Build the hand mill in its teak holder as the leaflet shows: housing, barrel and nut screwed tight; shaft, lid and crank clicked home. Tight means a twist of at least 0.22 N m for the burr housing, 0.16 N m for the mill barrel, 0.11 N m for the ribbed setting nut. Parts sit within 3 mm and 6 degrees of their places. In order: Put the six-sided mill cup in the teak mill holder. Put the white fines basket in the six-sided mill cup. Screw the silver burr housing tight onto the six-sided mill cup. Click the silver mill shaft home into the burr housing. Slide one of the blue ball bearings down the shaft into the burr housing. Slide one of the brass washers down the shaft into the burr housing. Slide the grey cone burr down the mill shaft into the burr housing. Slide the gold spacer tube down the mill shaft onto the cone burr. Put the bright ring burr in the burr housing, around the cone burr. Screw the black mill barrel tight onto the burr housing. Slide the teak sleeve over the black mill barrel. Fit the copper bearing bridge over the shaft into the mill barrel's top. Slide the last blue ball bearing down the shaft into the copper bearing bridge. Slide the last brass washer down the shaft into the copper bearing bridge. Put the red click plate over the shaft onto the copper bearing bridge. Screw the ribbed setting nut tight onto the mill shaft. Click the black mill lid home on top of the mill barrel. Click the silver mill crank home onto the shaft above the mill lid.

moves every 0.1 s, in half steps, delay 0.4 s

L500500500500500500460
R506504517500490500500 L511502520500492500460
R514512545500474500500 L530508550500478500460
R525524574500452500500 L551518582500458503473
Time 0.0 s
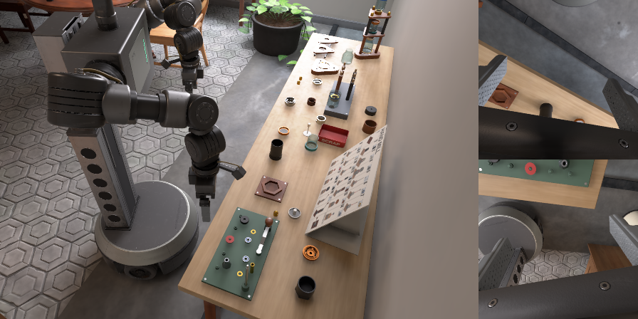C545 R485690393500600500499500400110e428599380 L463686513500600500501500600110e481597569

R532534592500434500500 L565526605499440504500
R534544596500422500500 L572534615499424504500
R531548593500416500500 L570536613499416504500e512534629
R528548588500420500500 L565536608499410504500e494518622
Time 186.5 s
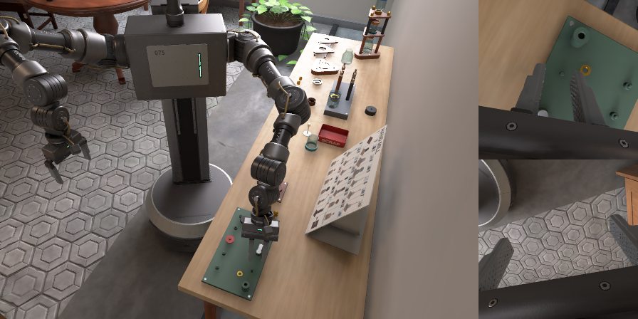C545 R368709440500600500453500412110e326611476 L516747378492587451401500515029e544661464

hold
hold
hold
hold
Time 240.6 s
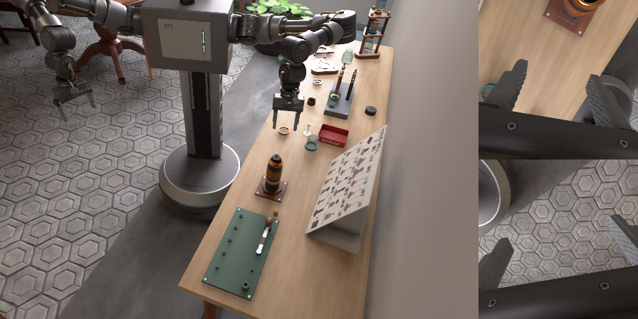C545 R356709509500600500438500422110e323611550 L555709501499598479400500507067e602632558

B500500573
B500500567
B500500556
B500500544
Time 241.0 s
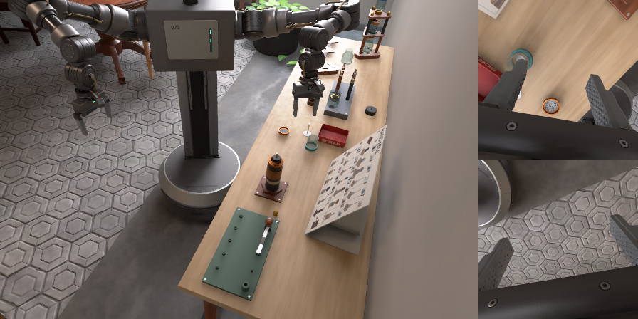C545 R385709489500600500458500409110e341611523 L580709529503598480401500483067e611632592

B500500530
R496500501 L497498497 B500500515
R496500501
hold
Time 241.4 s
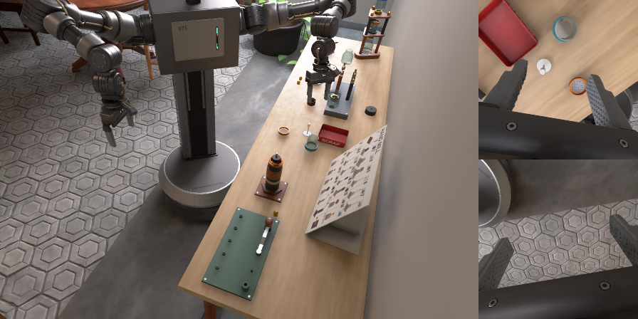C545 R405709480500600500472500404110e358611505 L592709549506598480405500468067e613632619

hold
L500500500
hold
hold
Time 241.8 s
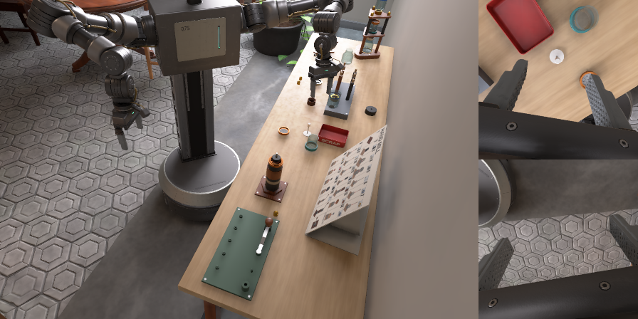C545 R410709478500600500476500403110e361611503 L595709555507598480406500465067e613632622

hold
L528512517
L559526534
L589544550500498500500
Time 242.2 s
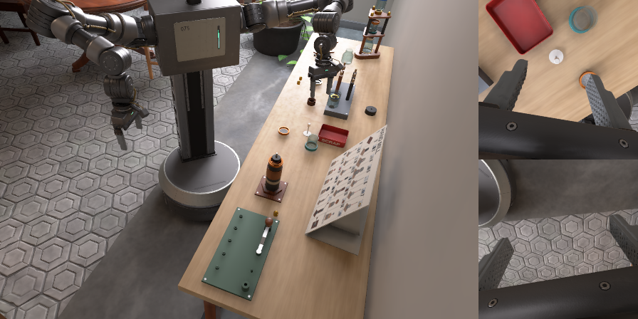C545 R410709478500600500476500403110e361611503 L595709554507598481406500465067e613632622

L603552555
L610556557500498500500
L612552555500498500500
L613548554499496499500
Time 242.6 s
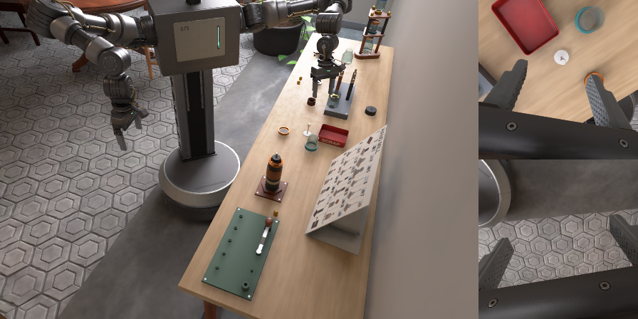C545 R410709478500600500476500403110e360611503 L604713560507598481406500465067e614639631

L614546555500496497500
L614546555
L616544557501498499500
L617544558499496499500
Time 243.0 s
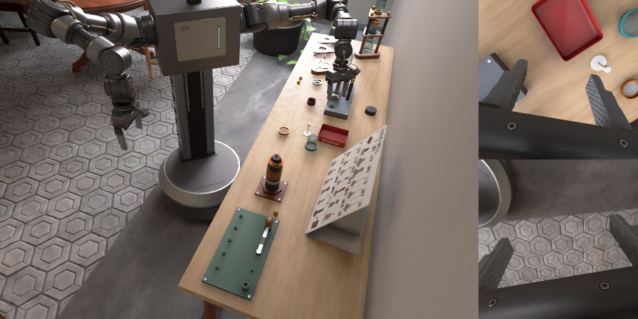C545 R410709478500600500476500403110e361611503 L623723570507598481407499464067e614652644

L614542558
L613546563500496497500
L612548561
Re500498500 L604552560501498499500e510506445
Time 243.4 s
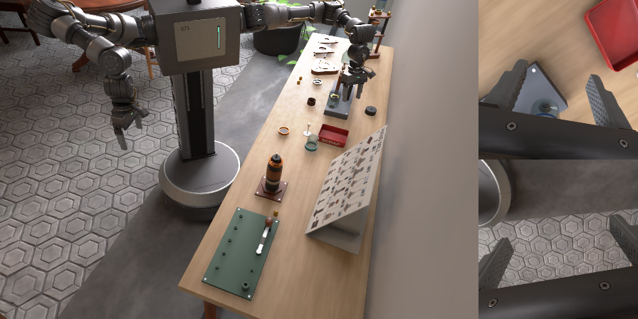C545 R410709478500600500476500403110e361611503 L645732581507598481408499462067e613655647

L596554557e512520429
L578558550e507534428
L559552537
L532534516
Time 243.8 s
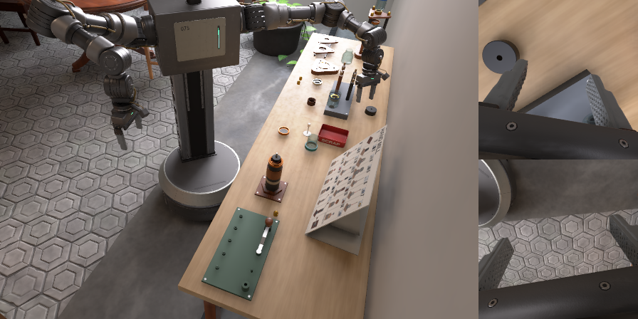C545 R410709478500600500476500403110e361611503 L667741594508598481408499460067e614655641

L514518506
hold
L499500499499498499500
hold
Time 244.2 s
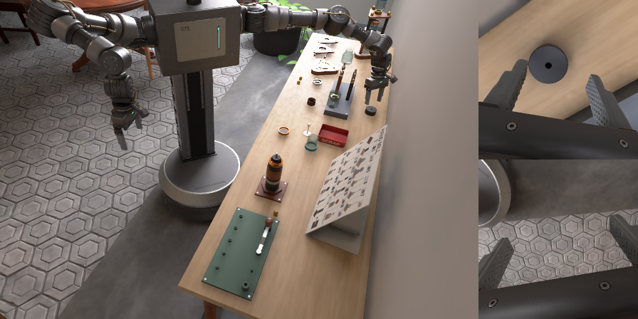C545 R410709478500600500476500403110e361611503 L680751603507598481409499459067e616662628

hold
hold
hold
hold
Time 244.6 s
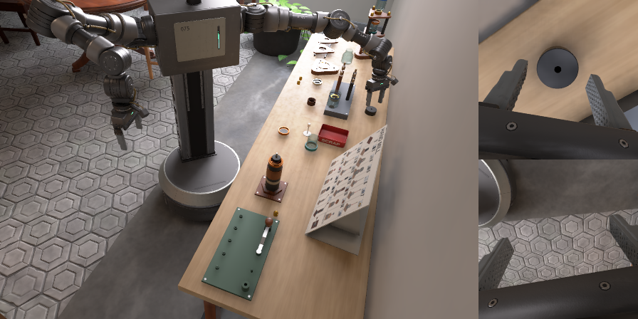C545 R410709478500600500476500403110e361611503 L681753603508598481409500459067e616662629

hold
L499500499
hold
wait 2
L499528501
